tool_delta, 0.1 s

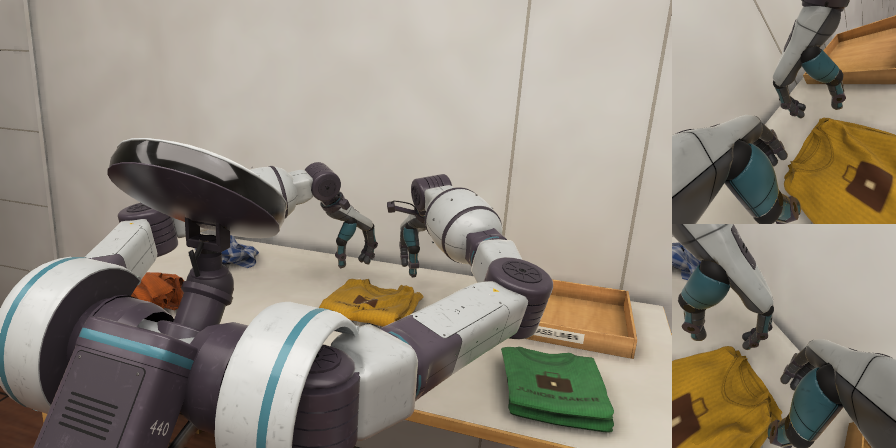R 215 586 1533, 0 100 -6, -5 6 100, 62, tips 21 17 153, 30 99 155, 6 99 154. L 65 587 1570, -4 100 -4, -78 -6 -62, 62, tips 21 -17 153, 30 -99 155, 6 -99 154. Base. Camera 1487, 1 30 96, 100 -3 0

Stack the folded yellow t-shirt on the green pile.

R505509514503501511499t500500499i500500500m500500500 L498479513497500490500t499500500i500500500m500500500 B500500500
